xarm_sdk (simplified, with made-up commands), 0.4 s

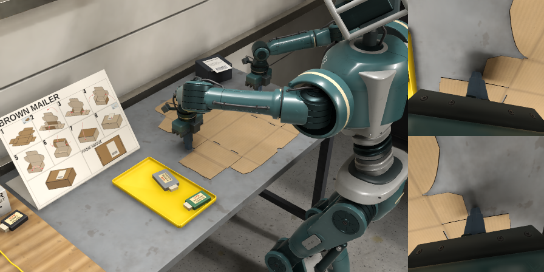R 523 -202 17, 1 0 -100, -1 -100 0, 0. L 524 208 16, -1 0 -100, 0 -100 0, 0. Base. Camera -489 1277 1120, 54 -61 -59, -76 -65 -1
right.set_servo_cartesian([522.8, -201.7, 17.3, -179.9, -0.4, -0.4])
right.set_gripper_position(0)
left.set_servo_cartesian([523.7, 207.5, 16.2, 179.9, 0.3, -0.2])
left.set_gripper_position(0)
base.move(0.0, 0.0, 0.0)

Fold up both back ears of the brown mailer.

right.set_servo_cartesian([522.8, -201.7, 7.3, -179.9, -0.4, -0.5])
right.set_gripper_position(3)
left.set_servo_cartesian([524.0, 207.5, 6.0, 179.9, 0.1, -0.3])
base.move(-0.2, -0.2, 0.0)
